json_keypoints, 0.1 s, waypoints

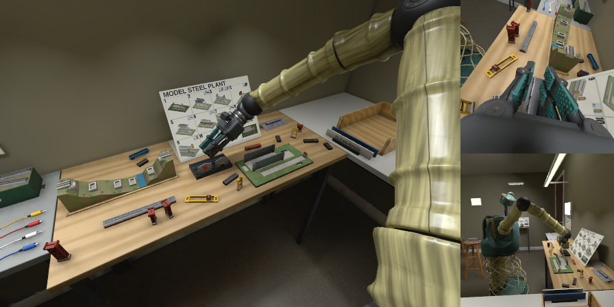R 730 -189 121, -11 80 -59, 99 13 -1, 21. Base. Head -22 38. Camera 131 -33 575, 73 -30 -61, -38 -93 0
{"arm": {"points": [742.9, -284.9, 191.7, 709.2, -191.4, 121.4, 749.9, -186.1, 121.0]}, "base": [0.0, 0.0, 0.000], "head": [-0.385, 0.657]}

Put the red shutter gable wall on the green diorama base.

{"arm": {"points": [741.1, -265.9, 182.9, 708.5, -171.5, 113.3, 749.2, -166.6, 113.1]}, "base": [0.0, 0.0, -0.001], "head": [-0.378, 0.657]}
